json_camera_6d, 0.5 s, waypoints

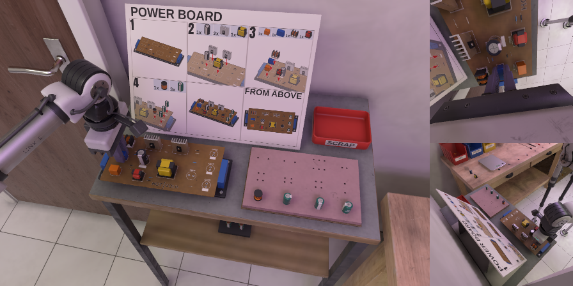R -213 25 779, 5 59 80, -20 79 -57, 11. Camera 675, -6 -59 -80
{"arm": {"position": [-0.213, 0.025, 0.779], "rotation": [0.979, 0.133, -0.158, -0.200, 0.795, -0.573], "gripper": 0.011}}

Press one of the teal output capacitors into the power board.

{"arm": {"position": [-0.213, 0.025, 0.778], "rotation": [0.979, 0.136, -0.154, -0.200, 0.793, -0.575], "gripper": 0.026}}
